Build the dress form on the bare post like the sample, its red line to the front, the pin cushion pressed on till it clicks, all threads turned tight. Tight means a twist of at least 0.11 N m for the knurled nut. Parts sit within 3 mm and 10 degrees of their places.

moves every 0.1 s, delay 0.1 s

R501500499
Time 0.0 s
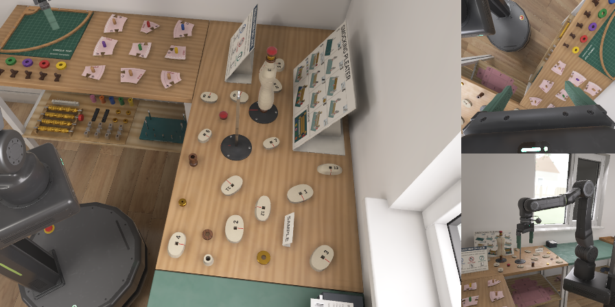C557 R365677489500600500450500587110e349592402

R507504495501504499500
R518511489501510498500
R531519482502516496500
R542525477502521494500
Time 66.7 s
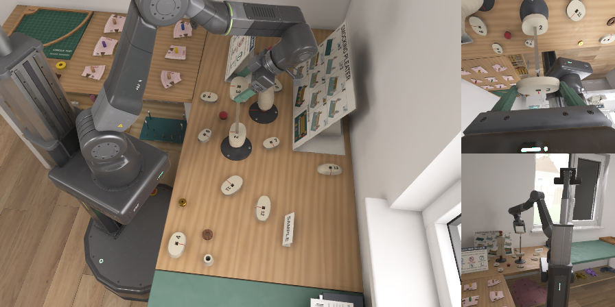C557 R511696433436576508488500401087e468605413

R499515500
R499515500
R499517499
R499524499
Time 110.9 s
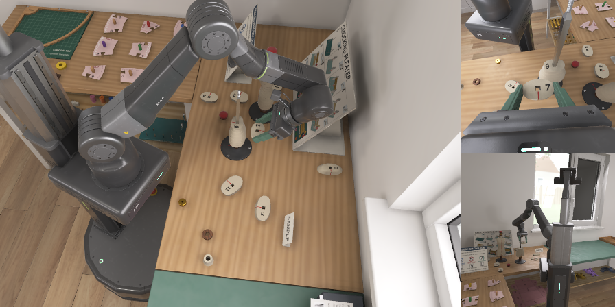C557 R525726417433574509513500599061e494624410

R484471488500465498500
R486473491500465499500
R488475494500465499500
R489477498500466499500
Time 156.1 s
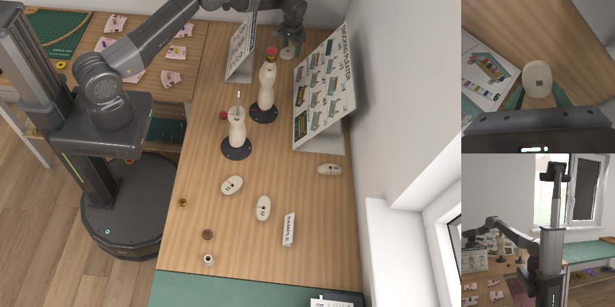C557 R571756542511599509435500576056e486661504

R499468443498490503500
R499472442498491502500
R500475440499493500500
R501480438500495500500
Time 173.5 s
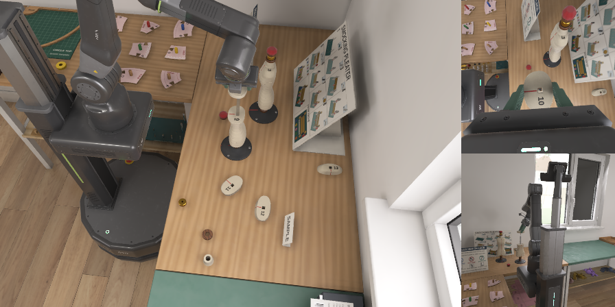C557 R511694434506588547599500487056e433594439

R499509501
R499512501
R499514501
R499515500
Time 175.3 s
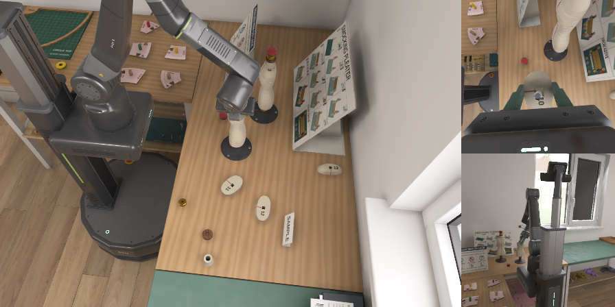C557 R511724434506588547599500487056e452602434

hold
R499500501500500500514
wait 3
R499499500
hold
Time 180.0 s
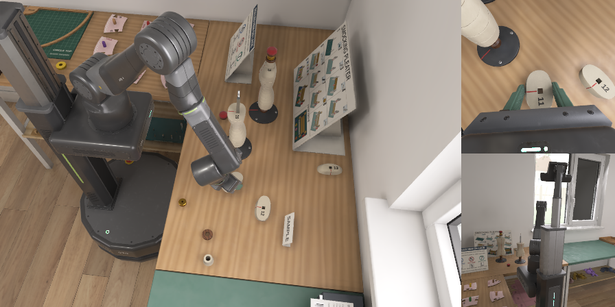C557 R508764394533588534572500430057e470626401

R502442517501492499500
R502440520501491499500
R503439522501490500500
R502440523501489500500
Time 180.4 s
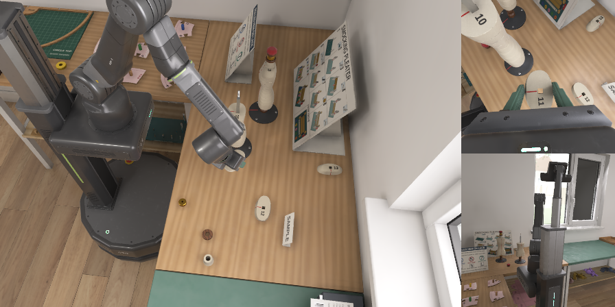C557 R509739401529588538580500440057e458610413

R501440522501488500500
R500440522501488500500
R499441523500487500500
R498443524499485500500
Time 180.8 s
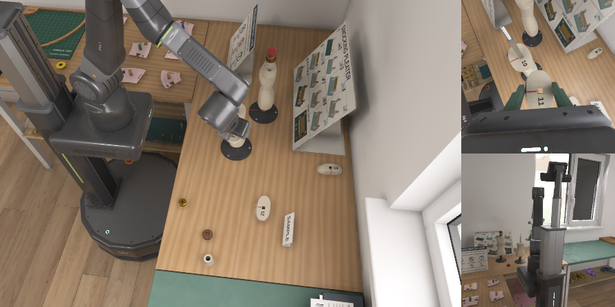C557 R510713411521588543589501455057e443599426

R498451526499485500500
R500462528500486500500
R501478531500487500500
R502492533500488500500
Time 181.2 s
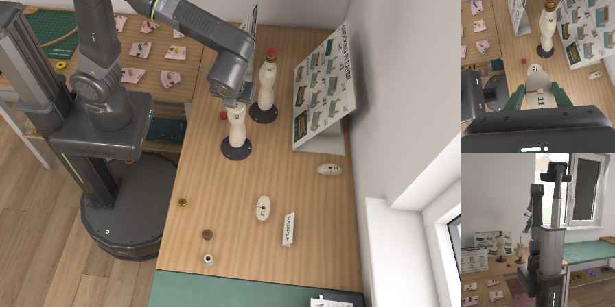C557 R510693423512588545597500475057e433595435

R502500530501491500500
R501504524501494500500
R500504513
hold
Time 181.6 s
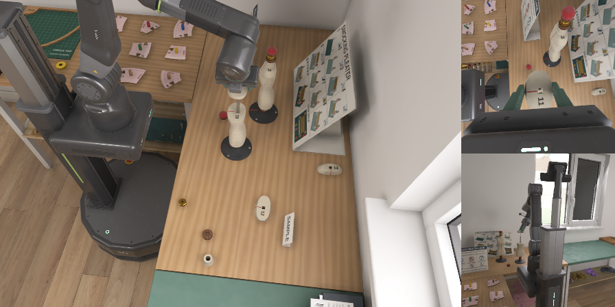C557 R511694434506588547599500487057e433594439

R499499500
R499499500
hold
R499502501
R499506501
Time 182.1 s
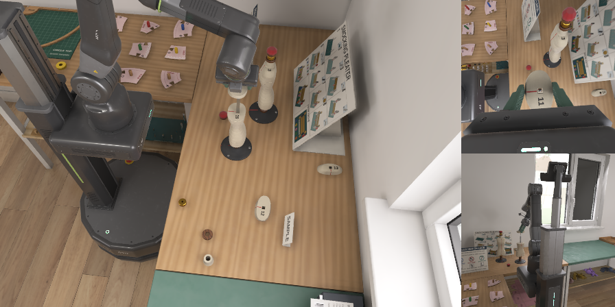C557 R511694435506588547599500487057e433594439

R499510501
R499512500
R499514500
R499515500
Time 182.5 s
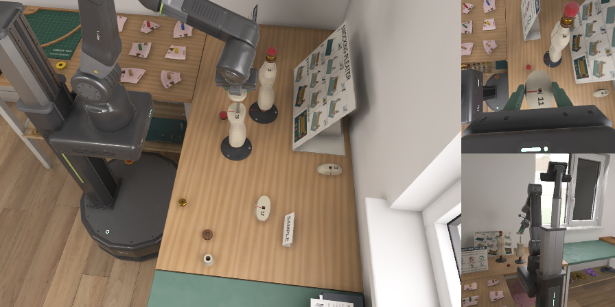C557 R511698435506588547599500487057e435595439

R499515500
R499516500
R499522500
R499527501
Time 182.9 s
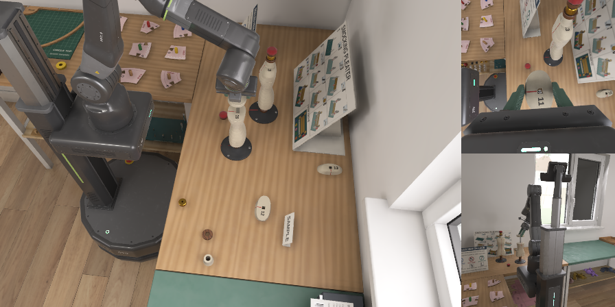C557 R511705435506588547599500487057e439596438

R499529501
R499527501
R499522501
R499514501
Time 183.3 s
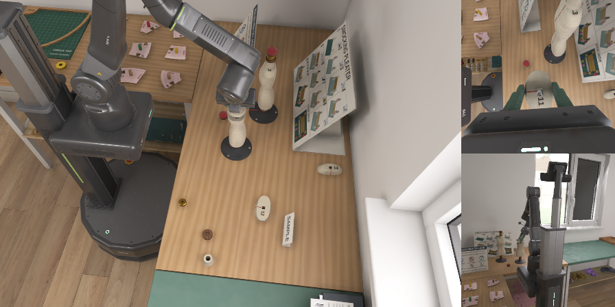C557 R511717435506588547599500487057e447600436

R499506501
R499501501
hold
hold
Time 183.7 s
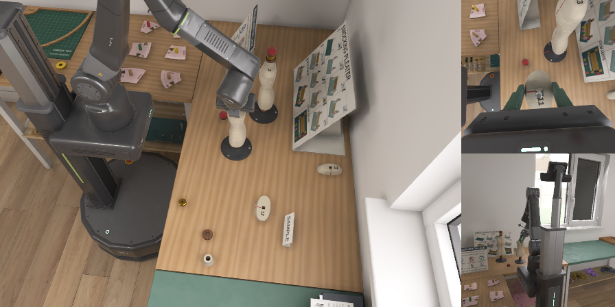C557 R511721435506588547599500487057e449601435

R499500501500500500514
hold
hold
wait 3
R499494497
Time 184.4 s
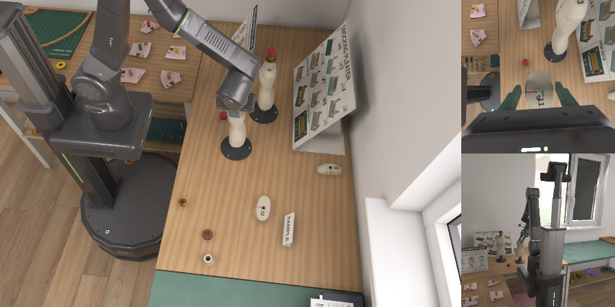C557 R511721435506588547599500487071e449601435

R498483491
R498480485
R498487480499499500500
R501500473499498500500
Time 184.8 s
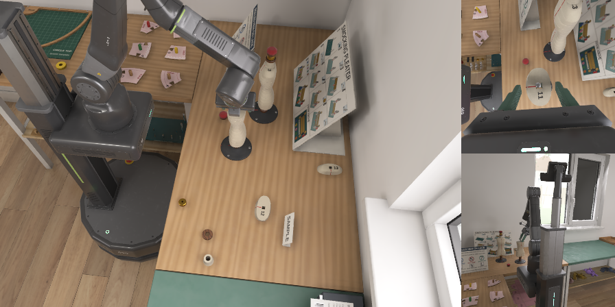C557 R511716431506588547599500487071e446599434

R505512465
R511524458499499500500
R518533454
R521538454498500500500
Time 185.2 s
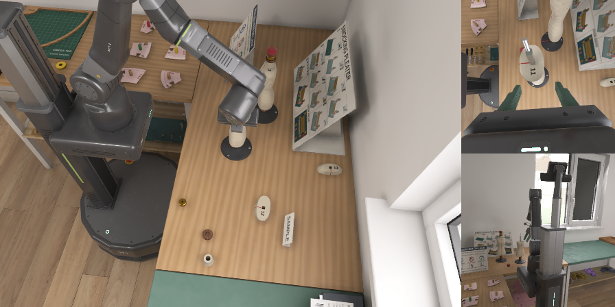C557 R513720416505589546599500489071e453604427

R519540454
R518540454499501500500
R518541454500502500500
R519542456500503500500
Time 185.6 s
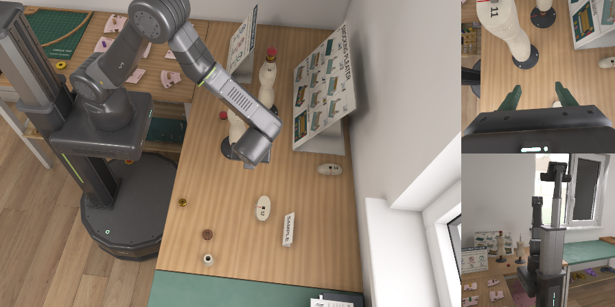C557 R522738396504589545599500489071e468619412

R521542459500503499500
R520539465501503499500
R516536473501503499500
R510531484
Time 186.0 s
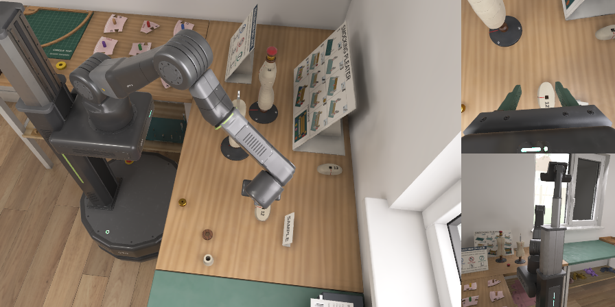C557 R530756377506588546599501485071e479638398

R504525494
R501516500500501500500
R500506501
hold
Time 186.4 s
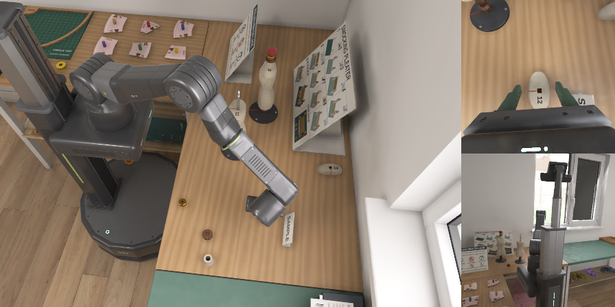C557 R533767373507588547599501483071e483649393

hold
hold
hold
R500506501
R500511500499501499500
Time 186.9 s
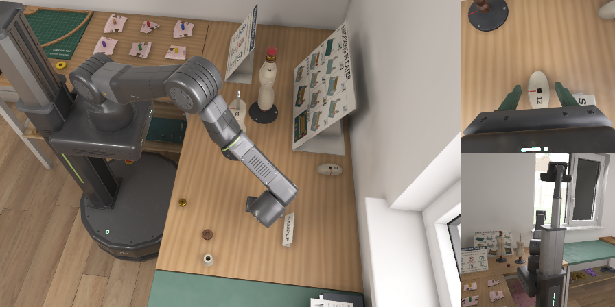C557 R533768372508588547599501483071e483649393

R499511500
R498506501500500500500
R499503501
hold
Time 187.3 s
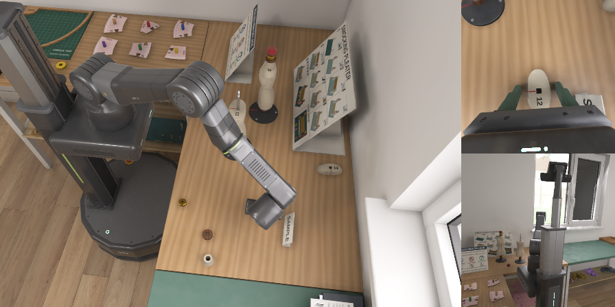C557 R533772372508588546598500482071e484651392

hold
R499499501500500500469
hold
hold
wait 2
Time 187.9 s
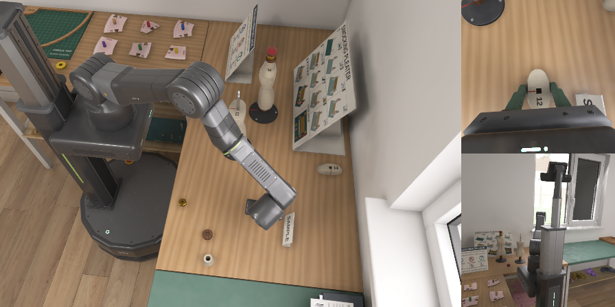C557 R533772372508588547598500482051e485652392

hold
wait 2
R499486501
R499472503
R496459510
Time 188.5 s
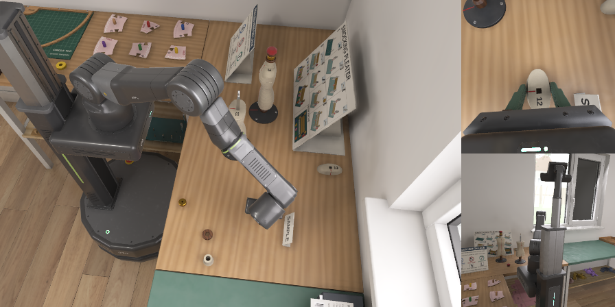C557 R533769372508588546598500482051e484650392

R493452518
R491448525501500500500
R489448529
R488448532501499500500
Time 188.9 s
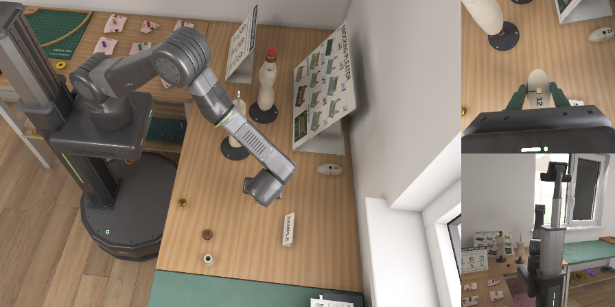C557 R530748381509588547598500482051e477634399

R488449535502499500500
R488451536502499500500
R488451537501498500500
R489452538
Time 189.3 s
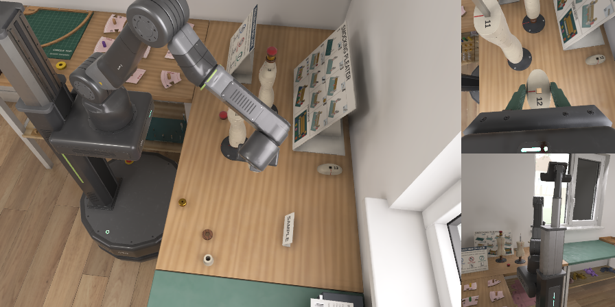C557 R526726396508587548599500483051e466617412

R489452539500498500500
R488452538
R487453537500499500500
R486457536499499501500
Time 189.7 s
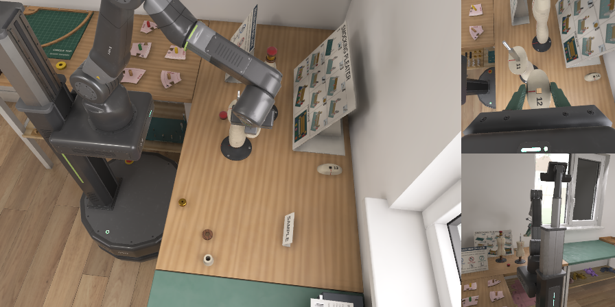C557 R521705412507587548599500486051e452604425

R485464535
R485477534499500500500
R485489532499499500500
R487499527
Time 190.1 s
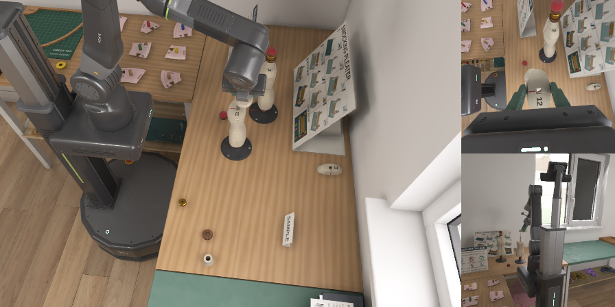C557 R515692428506588546599500486051e438596435

R490504520501499500500
R494504511
hold
hold
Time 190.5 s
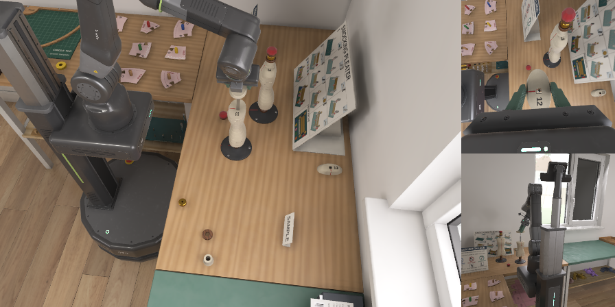C557 R511694435506588547599500488051e434594439

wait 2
R499502500
R499506500
R499510501
R499512501
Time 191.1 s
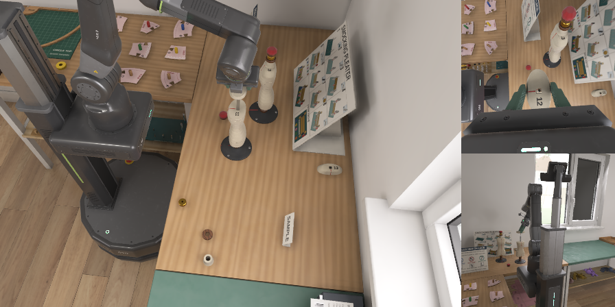C557 R511695435506588547599500488051e434595439

R499514500
R499515500
R500515500
R499517500
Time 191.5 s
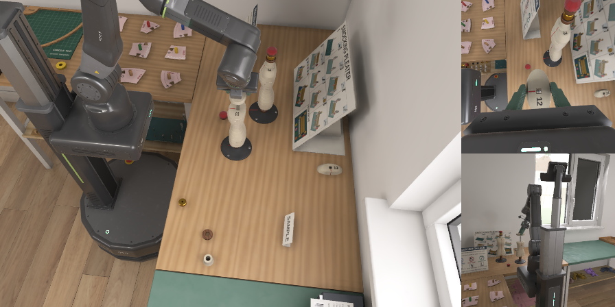C557 R511701435506588547599500487051e438596438

R499524500
R499531501
R499529501
R499521501
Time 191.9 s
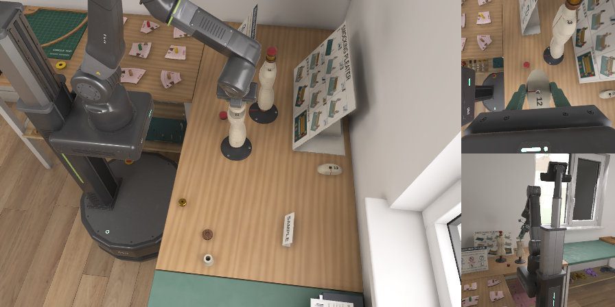C557 R511712435506588547599500488051e444598436

R499510501
hold
hold
R499499500500500500514
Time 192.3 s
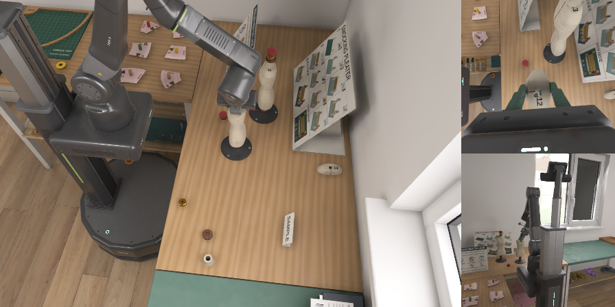C557 R512717435506588547599500488051e447600436

hold
hold
hold
R499500501
hold
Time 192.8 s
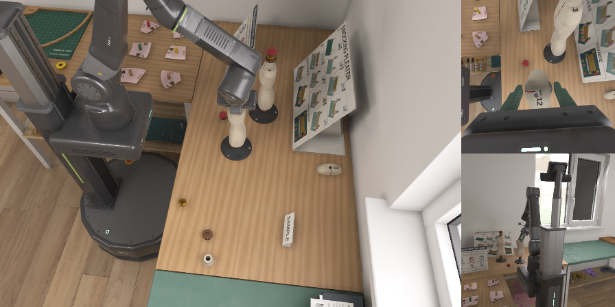C557 R512717435506588547599500487065e447600436

R499498499
R498489494
R499480489
R504480484502502499500
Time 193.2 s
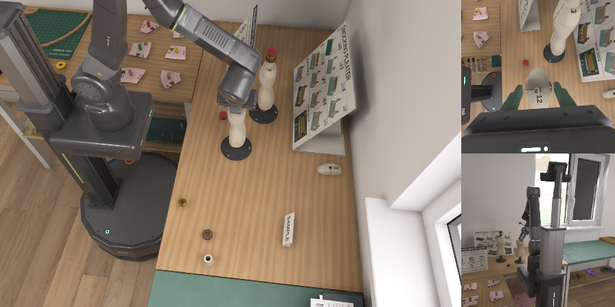C557 R511714433506588547599500487065e446599435

R512486480506506499500
R522493477510512498500
R532498476512518497500
R538505483512523496500
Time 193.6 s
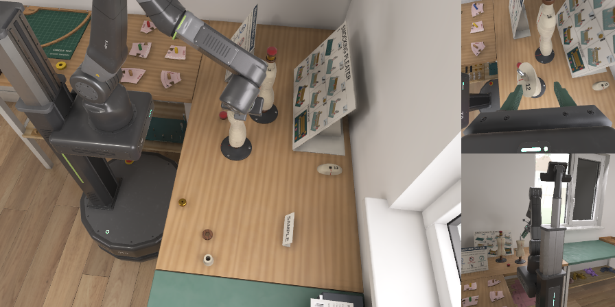C557 R519709424515582555597500474065e447600430

R541512492511527495500
R543518498510530494500
R545523498509533493500
R547528492507534492500
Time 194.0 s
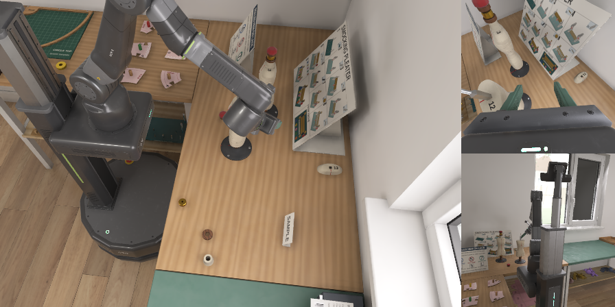C557 R538716420544571555578500438065e455606423

R548531486506533491500
R549535482505532491500
R549538481504530492500
R547541485502527494500
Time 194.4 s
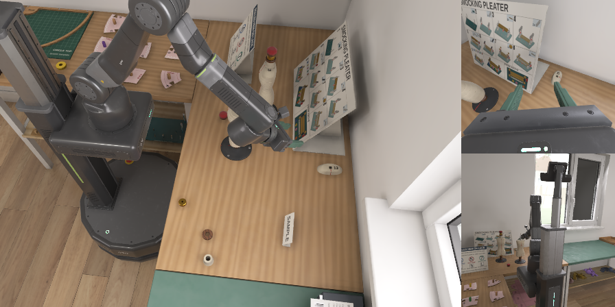C557 R559730413574559532540501408065e467615419

R545543492500524495500
R542544498500521496500
R539545501500517498500
R535543503500512499500
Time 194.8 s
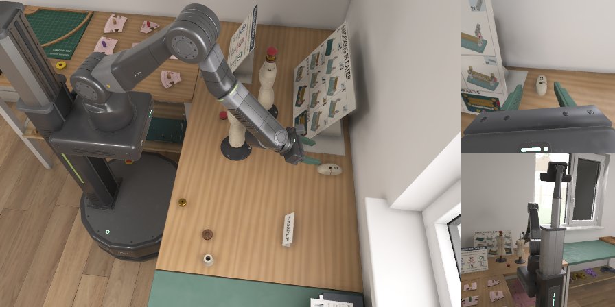C557 R579749409584554506507501400065e483632415

R530539504499508499500
R522531503499504499500
R514522503
R506511502
